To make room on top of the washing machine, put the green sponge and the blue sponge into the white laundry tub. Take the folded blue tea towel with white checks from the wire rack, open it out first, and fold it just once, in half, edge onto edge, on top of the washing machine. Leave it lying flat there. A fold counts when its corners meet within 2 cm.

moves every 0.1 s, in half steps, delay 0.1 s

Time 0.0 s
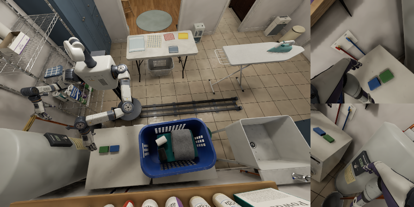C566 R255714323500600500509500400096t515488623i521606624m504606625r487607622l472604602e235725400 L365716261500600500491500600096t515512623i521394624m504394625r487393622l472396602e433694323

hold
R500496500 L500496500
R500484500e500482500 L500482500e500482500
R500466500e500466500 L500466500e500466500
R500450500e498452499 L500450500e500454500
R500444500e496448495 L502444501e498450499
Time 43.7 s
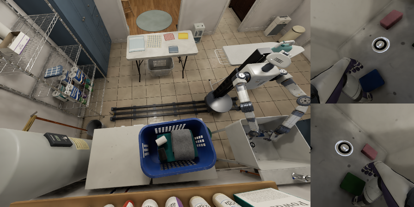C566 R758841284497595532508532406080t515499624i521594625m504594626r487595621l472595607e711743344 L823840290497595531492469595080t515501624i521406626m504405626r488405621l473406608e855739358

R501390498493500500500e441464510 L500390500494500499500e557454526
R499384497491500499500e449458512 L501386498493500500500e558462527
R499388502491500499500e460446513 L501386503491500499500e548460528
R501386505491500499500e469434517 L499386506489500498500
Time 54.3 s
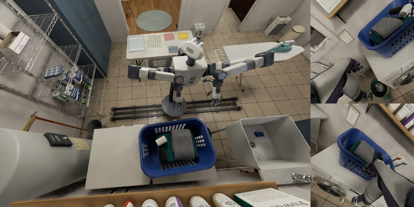C566 R531706340499600501508501400080t515499624i521594625m504594626r487595621l472595607e443647375 L600706346500600500492500600080t515501624i521406626m504405626r488405621l473406608e674645395

B500429500
B500429500
B500429500
B500428500
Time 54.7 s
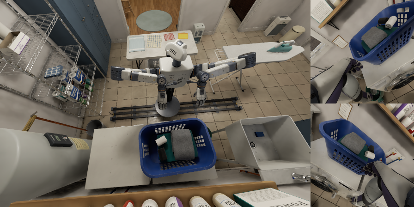C566 R500706338500600501508501400080t515499624i521594625m504594626r487595621l472595607e412647372 L569706344500600499492501600080t515501624i521406626m504405626r488405621l473406608e642645392

B500430500
L502500501 B500431500
B500433500
B500437500
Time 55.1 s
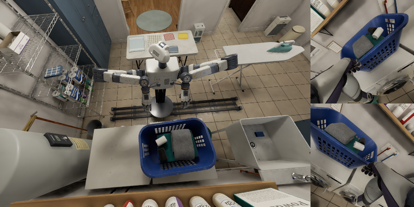C566 R469706335500600500508501400080t515499624i521594625m504594626r487595621l472595607e382647370 L538706341500600499492501600080t515501624i521406626m504405626r488405621l473406608e612645389

B499440501
B499445501
B500449500
B500455500
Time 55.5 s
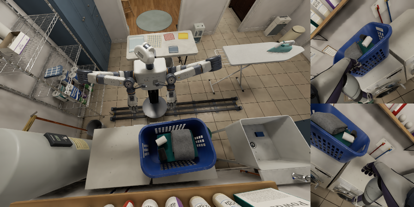C566 R444706333500600500508500400080t515499624i521594625m504594626r487595621l472595607e357647368 L513706340500600499491501600080t515501624i521406626m504405626r488405621l473406608e588645388

B500460500
B500466500
B500472500
B500479500
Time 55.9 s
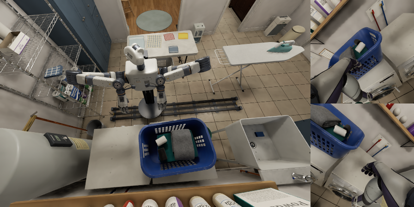C566 R427706332500600501508501400080t515499624i521594625m504594626r487595621l472595607e341647366 L496706338500600500491500600080t515501624i521406626m504405626r488405621l473406608e572645386

B500485500
B500492500
B500497498
B500497492
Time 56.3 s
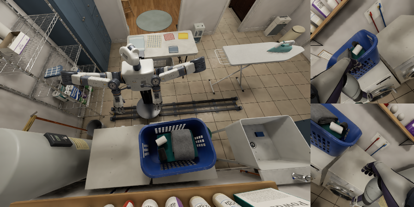C566 R421706331500600501508501400080t515499624i521594625m504594626r487595621l472595607e337647366 L490706337501600500491500600080t515501624i521406626m504405626r488405621l473406608e568645386

B500494484
B500489476
B500484468
B501480460
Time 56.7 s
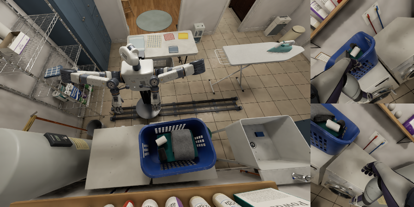C566 R414706333499600501502501400080t515499624i521594625m504594626r487595621l472595607e329647374 L483706335500600499497500600080t515501624i521406626m504405626r488405621l473406608e561645377

B502477452
B502474446
B504470440
B507468435
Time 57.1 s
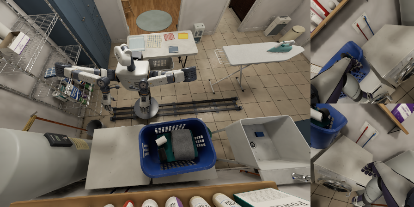C566 R389706338500600501487501401080t515499624i521594625m504594626r487595621l472595607e311647392 L458706330500600500512500599080t515501624i521406626m504405626r488405621l473406608e540645358

B508465430
B510462425
B514461422
B517460420
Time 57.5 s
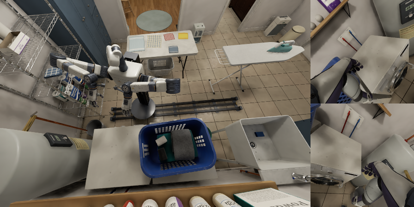C566 R355706349500600501466501406080t515499624i521594625m504594626r487595621l472595607e290647419 L421706326500600500533500594080t515501624i521406626m504405626r488405621l473406608e506645335

B519460419
B522461418
B524464418
B525466420
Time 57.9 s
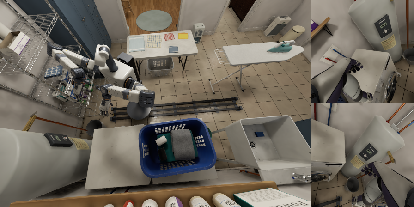C566 R319706365500600501444501417080t515499624i521594625m504594626r487595621l472595607e274647449 L377706327500600499556500583080t515501624i521406626m504405626r488405621l473406608e462644314

B527468421
B528471424
B527475429
B527478432
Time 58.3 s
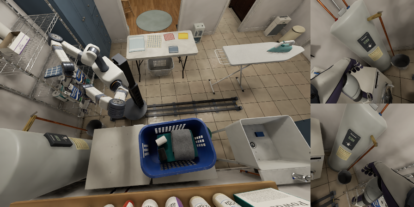C566 R291706384500600501426501433080t515499624i521594625m504594626r487595621l472595607e266647475 L337706334500600499574500568080t515501624i521406626m504405626r488405621l473406608e418644301

B525481437
B523485444
B521489451
B518490458
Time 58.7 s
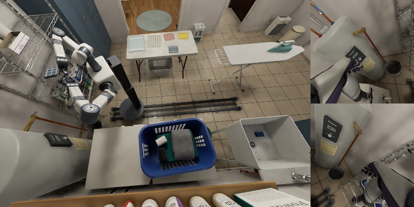C566 R272706401500600500415501448080t515499624i521594625m504594626r487595621l472595607e265647493 L309706342500600499585500553080t515501624i521406626m504405626r488405621l473406608e384644295

B514492465
B511495473
B508497481
B505498489
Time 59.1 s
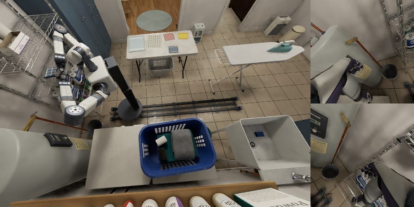C566 R265706409501600500410501456080t515499624i521594625m504594626r487595621l472595607e266647501 L296706348500600499589500545080t515501624i521406626m504405626r488405621l473406608e370645293

hold
hold
hold
hold
